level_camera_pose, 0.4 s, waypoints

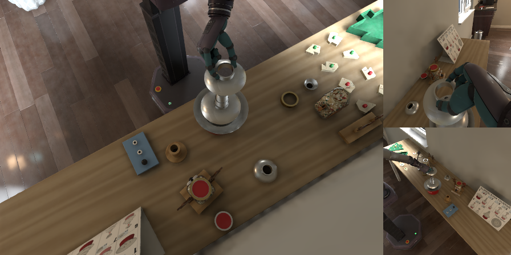R 54 558 365, 40 75 -53, -80 0 -60, 29, tips 17 16 125, 15 75 125, 6 45 63, -10 43 56, -22 42 50. Base. Camera 1776, -6 94 33, 100 7 0
R514640341540575447420500440029t500500500i500500500m500500500r500500500l500500500 B500500500

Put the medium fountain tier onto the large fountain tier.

R513647341540574447420501440014t500522495i503477494
